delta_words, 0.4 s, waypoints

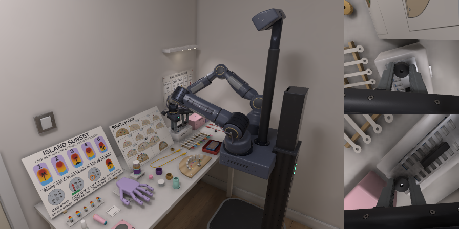R 80 703 1583, 0 100 -1, -97 0 -24, 25. L -11 704 1466, 0 100 0, -53 0 85, 26. Base. Camera 1595, -1 37 93, 100 3 0

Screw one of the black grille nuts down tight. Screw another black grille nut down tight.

R left 1 down 1 cw 6 open 11 L right 1 cw 6 open 10 B500500500
